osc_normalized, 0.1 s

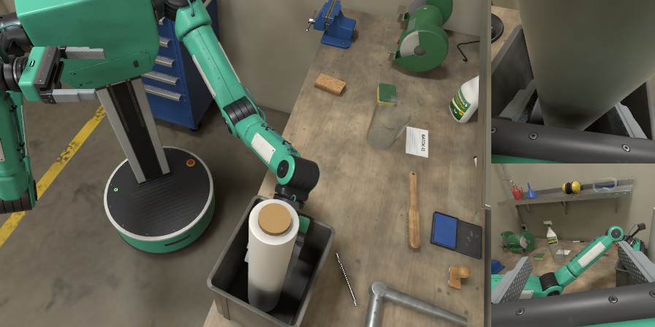R 457 -28 551, 33 94 -7, 95 -32 3, 110. L 859 174 260, 57 -59 -58, -72 -70 0, 82. Camera 1084 18 1046, -51 23 -83, 41 91 0

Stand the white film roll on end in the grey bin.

[-0.005, -0.001, 0.002, 0.000, 0.000, 0.000, -1.00, -0.002, -0.001, 0.001, 0.000, 0.000, 0.000, -0.34]
